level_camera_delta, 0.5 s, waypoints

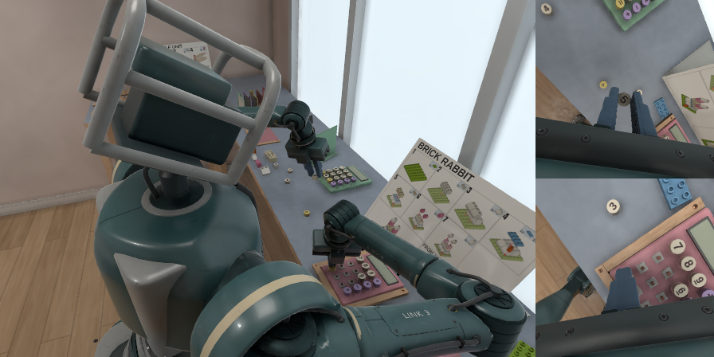R 146 669 628, 2 95 32, 100 0 -7, 0. L 123 549 865, 29 94 18, 84 -17 -51, 18. Base. Camera 715, -2 55 84, 100 3 0

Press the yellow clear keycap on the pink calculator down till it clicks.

R501497499499500500501 L500501501500500500495 B500500500
